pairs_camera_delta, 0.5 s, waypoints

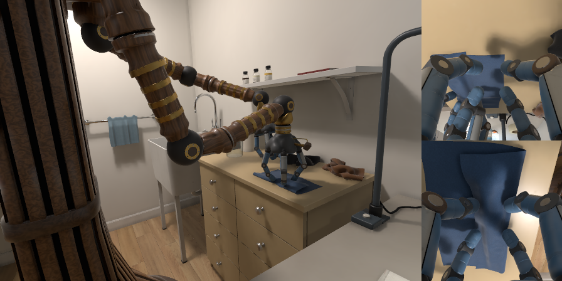R 290 147 849, 6 98 18, -96 1 29, 57, tips 0 -38 179, 38 0 179, 0 38 179, -38 0 179. L 296 73 1006, 19 98 -11, 39 3 92, 44, tips 0 32 178, 32 0 179, 0 -31 179, -32 0 179. Base. Camera 494, -7 -98 -18

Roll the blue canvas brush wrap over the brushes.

R: position x=+0 y=+5 z=+1 grip=+1 thumb thumb_x=+0 thumb_y=+0 thumb_z=+0 index index_x=+0 index_y=+0 index_z=+0 middle middle_x=+0 middle_y=+0 middle_z=+0 ring ring_x=+0 ring_y=+0 ring_z=+0 | L: position x=+0 y=+0 z=+0 grip=+1 thumb thumb_x=+0 thumb_y=+0 thumb_z=+0 index index_x=+0 index_y=+0 index_z=+0 middle middle_x=+0 middle_y=+0 middle_z=+0 ring ring_x=+0 ring_y=+0 ring_z=+0 | base forward=+0 left=+0 turn_left=+0.0
